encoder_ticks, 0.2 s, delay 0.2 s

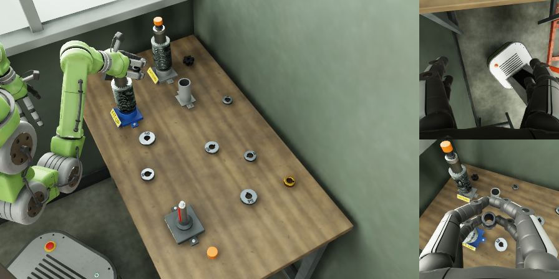R joints -13 -14 57 98 126 113 -114, 586 -153 1058, 77 -12 -63, -14 -99 1, 0, tips 19 -6 146, 18 7 146, -18 17 147, -18 -19 146. L joints -1 -56 85 89 72 -146 116, 362 141 899, 8 -21 -97, -64 -76 11, 126, tips 18 74 147, 18 -74 147, -18 -74 147, -18 74 147. Torso joints 672. Camera -156 -838 1934, 54 31 -79, 50 -87 0
1897,1893,2702,3163,3481,3334,746,0,19,-6,146,18,7,146,-18,17,147,-18,-19,146,2035,1407,3016,3060,2863,383,3363,126,18,74,147,18,-74,147,-18,-74,147,-18,74,147,672

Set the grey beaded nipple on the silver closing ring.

1800,1941,2710,3112,3461,3348,752,0,19,-4,145,18,3,145,-18,13,145,-18,-15,145,2035,1406,3016,3060,2863,383,3363,126,18,74,147,18,-74,147,-18,-74,147,-18,74,147,672
